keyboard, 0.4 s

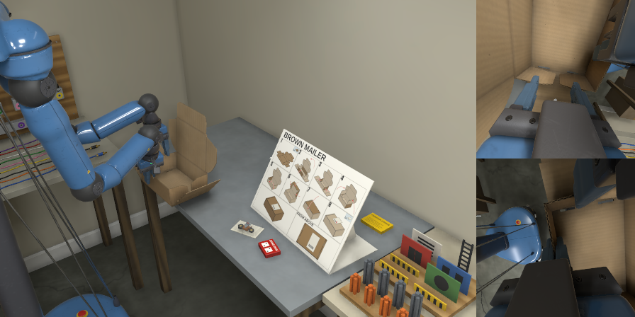R -395 959 1592, -18 95 26, 81 0 58, 7. L -370 916 1696, 2 100 1, -82 3 -58, 65. Base. Camera 1803, -3 49 87, 100 6 0

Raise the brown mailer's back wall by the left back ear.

R> x7 L> a3 s1
